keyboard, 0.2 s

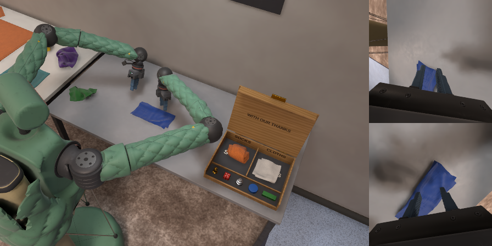R -73 1384 1248, -4 97 -25, 39 -22 -89, 47. L -258 1349 1360, -21 89 -41, 42 46 78, 27. Base. Camera 2258, 3 78 63, 100 -4 0

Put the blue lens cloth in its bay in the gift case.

R> a12 f1 s2 i3 q7 z3 L> a15 r4 s2 i1 l1
